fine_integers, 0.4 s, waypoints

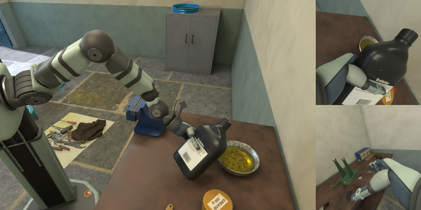R 476 -34 384, 29 85 -45, 94 -33 -1, 81, tips 13 -10 103, 18 89 104, 3 90 105, -11 90 102. L 396 706 124, 97 14 -20, 24 -73 64, 53, tips 14 8 104, 19 -57 107, 3 -58 104, -12 -57 103. Camera 755 417 644, -75 27 -60, 35 93 -2
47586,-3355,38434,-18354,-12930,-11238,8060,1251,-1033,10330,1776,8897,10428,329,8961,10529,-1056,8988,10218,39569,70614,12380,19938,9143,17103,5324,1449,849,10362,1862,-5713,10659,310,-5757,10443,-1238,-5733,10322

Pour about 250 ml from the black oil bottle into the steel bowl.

47585,-3372,38436,-18342,-12927,-11255,8060,1251,-1032,10330,1776,8896,10428,329,8961,10529,-1056,8987,10219,36564,69172,12504,21777,7185,19446,3858,1320,-566,10671,1735,-4212,10221,381,-4392,9787,-1022,-4393,9813
